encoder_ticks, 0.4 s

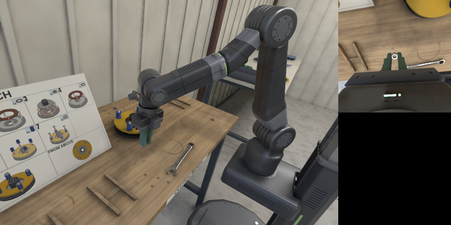R joints -53 35 81 0 64 -125, 419 369 86, 0 0 -100, -4 -100 0, 16. Torso joints 411. Base. Camera 71 816 536, 45 -75 -49, -81 -57 13
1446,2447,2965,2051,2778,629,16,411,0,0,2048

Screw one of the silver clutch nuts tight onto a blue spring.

1566,2499,2827,2047,2866,412,0,411,0,0,2048
